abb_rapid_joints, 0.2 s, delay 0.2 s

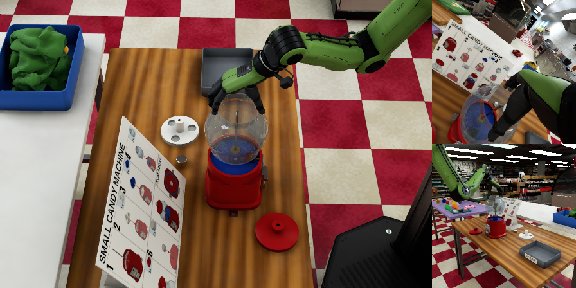R joints 12 17 112 -91 29, 516 -280 323, 0 0 -100, 89 -45 0, 96, tips 15 -13 123, 21 100 125, 4 101 125, -13 97 122. Torso joints 897. Base. Camera 993 611 1406, -27 -58 -77, -91 42 1
MoveAbsJ [11.5,17.1,112.5,-90.9,28.6], vmax, fine, tool0;
g_MoveTo 96.0;
Set_thumb [15.0,-13.1,122.7];
Set_index [21.2,100.0,125.0];
Set_middle [3.8,100.7,125.1];
Set_ring [-12.9,96.7,121.6];
Set_torso [896.7];
Set_base [0.0,0.0,0.0];

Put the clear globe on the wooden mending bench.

MoveAbsJ [22.7,18.3,120.7,-110.4,28.2], vmax, fine, tool0;
g_MoveTo 83.7;
Set_thumb [15.3,17.9,127.9];
Set_index [20.3,82.3,127.1];
Set_middle [4.1,92.0,125.4];
Set_ring [-12.3,94.3,122.4];
